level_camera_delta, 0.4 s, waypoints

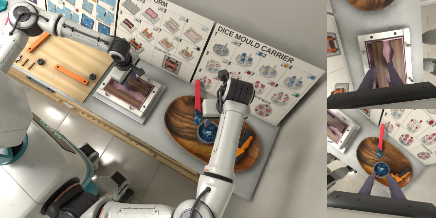R 178 750 211, 0 100 0, 100 0 -2, 45. L -145 905 438, 1 100 0, -50 0 -86, 41. Base. Camera 962, 0 94 33, 100 0 0

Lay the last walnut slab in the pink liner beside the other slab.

R500500500 L501510499500500500490 B500500500
